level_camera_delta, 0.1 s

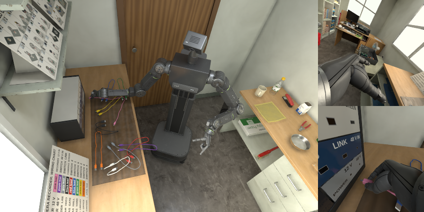R -505 1224 1104, -62 77 -17, -26 0 97, 1, tips 12 30 105, 13 50 106, 5 38 53, -8 36 47, -19 35 42. L 341 1081 581, -86 37 -34, -41 -11 91, 61, tips 13 11 103, 13 -88 104, 5 -37 62, -8 -34 56, -18 -32 50. Base. Camera 1282, 6 76 65, 100 -8 0

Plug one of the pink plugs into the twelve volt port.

R500500500500500500499t502509497i501490497m500500501r500500501l500500500 L500500500500500500499t500500500i500499500m500500500r500500500l500500500 B500500500
